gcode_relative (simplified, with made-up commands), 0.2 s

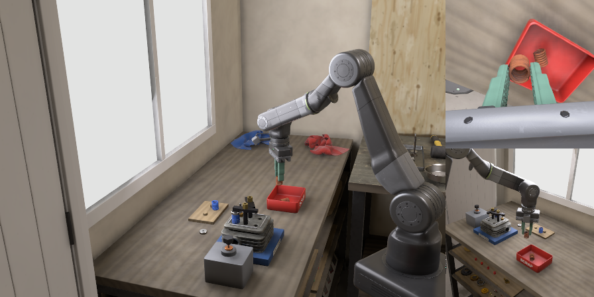R 586 57 142, 0 0 -100, 93 -38 -1, 25. Base. Camera -633 1105 785, 79 -52 -31, -56 -83 -4

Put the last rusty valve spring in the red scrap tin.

G91 G1 X15.5 Y-41.2 Z-12.0 A0.0 B0.0 C0.0 S0.0
